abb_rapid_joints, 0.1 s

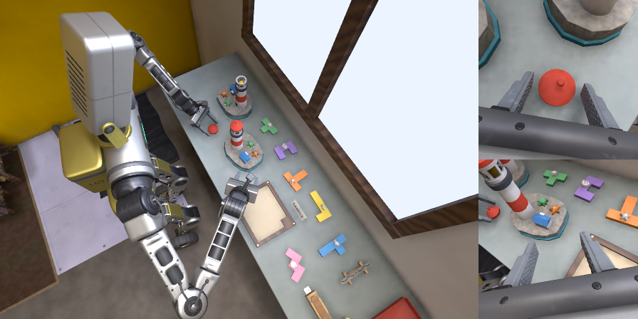R joints 19 70 -35 130 -111 43 -4, 399 -170 188, 45 59 -67, 79 -62 0, 60. L joints 36 68 -88 119 -165 22 41, 351 177 24, 47 -50 -73, -72 -69 0, 68. Torso joints 438. Base. Camera 253 -471 1175, 13 36 -92, 94 -34 0
T_ROB_R: MoveAbsJ [18.6,69.9,-34.8,130.2,-110.7,43.4,-4.2], vmax, fine, tool0;
T_ROB_R: g_MoveTo 60.1;
T_ROB_L: MoveAbsJ [36.3,68.1,-87.5,119.0,-164.9,21.8,40.8], vmax, fine, tool0;
T_ROB_L: g_MoveTo 67.8;
Set_torso [438.3];
Set_base [0.0,0.0,0.0];

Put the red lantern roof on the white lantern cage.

T_ROB_L: MoveAbsJ [35.9,67.5,-87.2,118.4,-165.0,21.8,40.7], vmax, fine, tool0;
